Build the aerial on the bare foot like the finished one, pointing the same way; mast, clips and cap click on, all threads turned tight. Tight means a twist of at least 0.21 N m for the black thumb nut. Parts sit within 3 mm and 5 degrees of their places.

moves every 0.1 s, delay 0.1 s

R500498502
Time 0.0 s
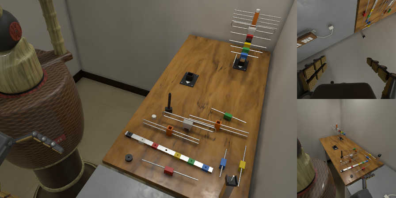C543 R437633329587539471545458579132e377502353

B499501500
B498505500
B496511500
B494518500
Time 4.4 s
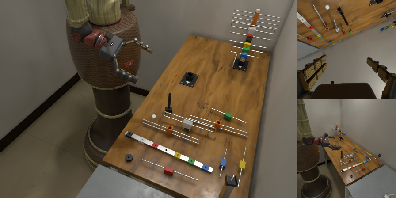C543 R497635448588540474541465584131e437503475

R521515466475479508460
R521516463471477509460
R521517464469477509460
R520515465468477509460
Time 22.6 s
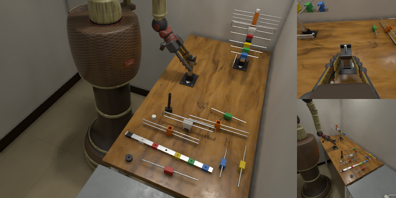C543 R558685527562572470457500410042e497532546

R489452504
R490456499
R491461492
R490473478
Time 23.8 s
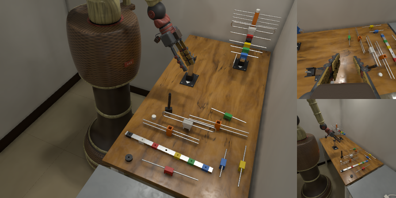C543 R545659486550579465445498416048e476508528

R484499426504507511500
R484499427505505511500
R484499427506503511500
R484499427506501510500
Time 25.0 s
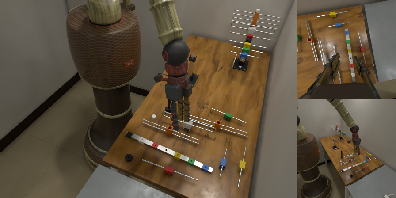C543 R530667403511598486444495417048e485523476

R498554489508494507500
R500542499505495505500
R501527503503497503500
R501510503
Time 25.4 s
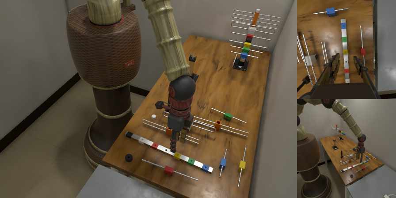C543 R528689396502600499451500413048e491544462

R501502503
hold
hold
hold
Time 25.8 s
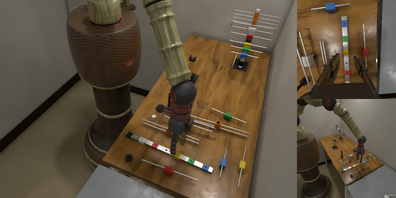C543 R528692397501600500452500412048e492547461

Re505503493
hold
hold
R500505501
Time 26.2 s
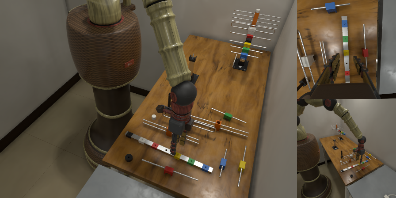C543 R528692397501600500452500412048e492547461

R499513501500499500500
R499522502
R500525501500500500491
R500524502
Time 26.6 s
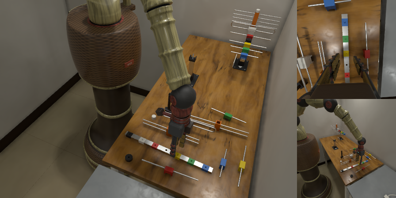C543 R528697397500600500453500412048e493551459

R500518502499500500500
R499508502
hold
hold
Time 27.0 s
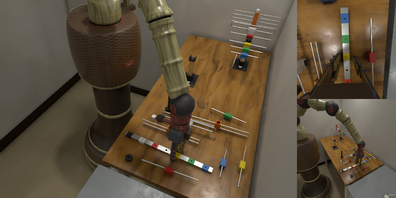C543 R528705397500600500452500412039e494557458

R499499501500500500475
hold
hold
hold
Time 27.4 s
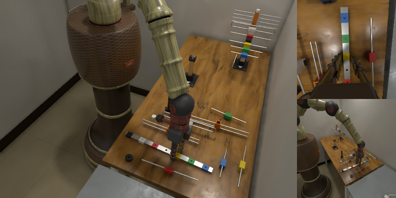C543 R528705397500600500452500412032e494557458

R500497501
hold
hold
R500498501500500500490
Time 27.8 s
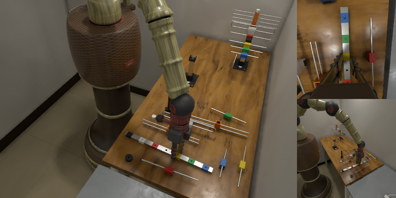C543 R528705397500600500452500412021e494557458

hold
hold
R499498501
hold
hold
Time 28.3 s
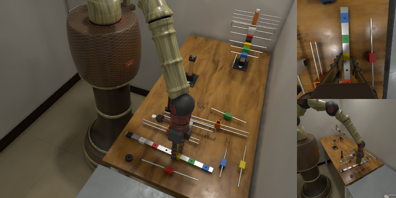C543 R528705397500600500452500412021e494557458

hold
hold
hold
R501498502
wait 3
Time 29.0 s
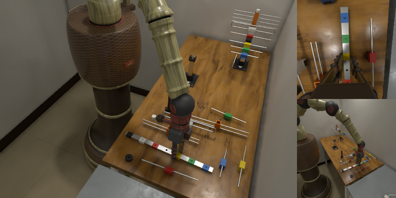C543 R529705397500600500452500412021e494557458

R499489501
R499479501500501500500
R500462501500506500500
R500450502500512500500
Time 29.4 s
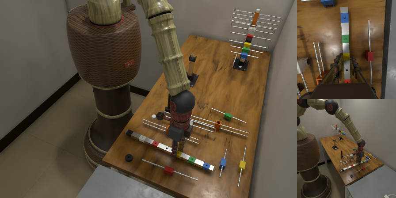C543 R529702397501600499452500412021e493554459

R500436500500519500500
R500430502501523500500
R502431507501525500500
R503437515501524501500
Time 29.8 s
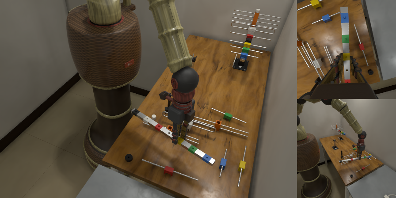C543 R529680397501600499433500425021e490537464

R506449526501523501500
R509459536501521501500
R512472549501521500500
R514480557500521500500
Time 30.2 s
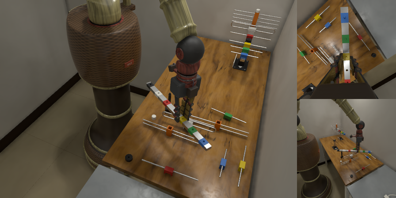C543 R531658408500600499412500453021e488520475

R515489565501523500500
R516495569501524500500
R517498571501524500500
R517499571501523500500
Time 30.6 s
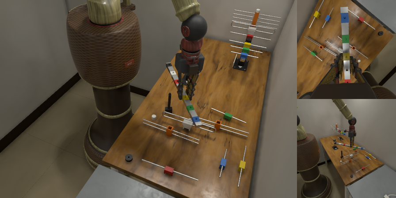C543 R537654434500600498401500484021e490510489

R516498571501523500500
R516499571502522499500
R516498570502520499500
R516499570501518499500
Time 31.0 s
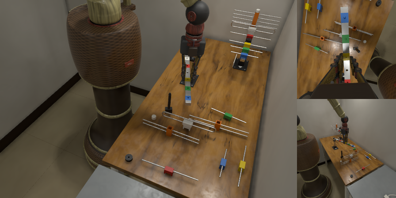C543 R544654463500600499401500515021e492504504

R516498570501516500500
R516499571501514500500
R516499570502511499500
R516500569502509499500
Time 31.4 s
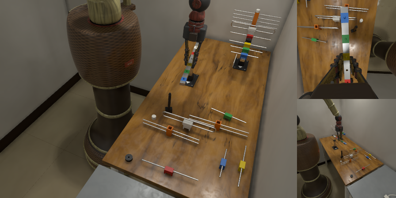C543 R550654490500600498407500536021e494501518

R514502561502506499500
R512506551501504500500
R507511533
R503512517
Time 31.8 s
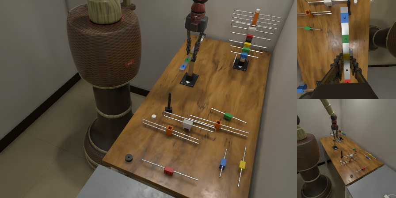C543 R556656514499600498410500543021e497501529

R500508505
R499502501501500499500
R499499500
hold
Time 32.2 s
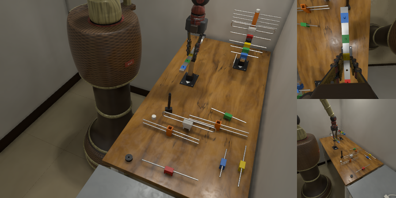C543 R556659516500600500410500543021e500503530

hold
hold
hold
R498498499
hold
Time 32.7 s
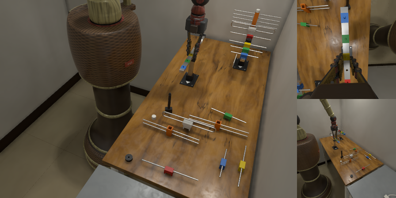C543 R556660516500600500410500543021e500503530

hold
hold
R499499500
R498501501500500499500
R498503501500499498500
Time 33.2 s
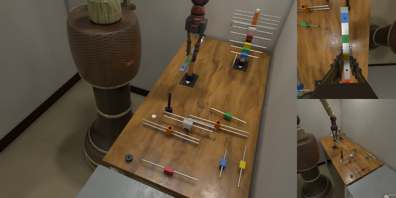C543 R556660516500600500410500543021e500503530

R498504501
R499504501
R498504501
R498504500
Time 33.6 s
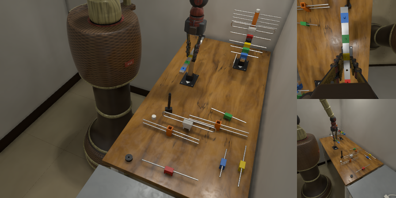C543 R556662516502600500409502542021e501504530

R499504500
R499504500
R499504500
R498504500
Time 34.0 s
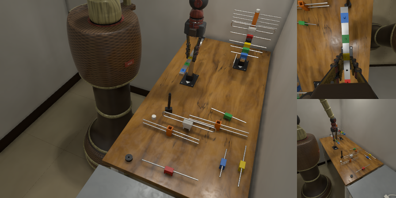C543 R556664516501600500409501542021e502505529

R498504500
R498504500
R498504500
R498504500
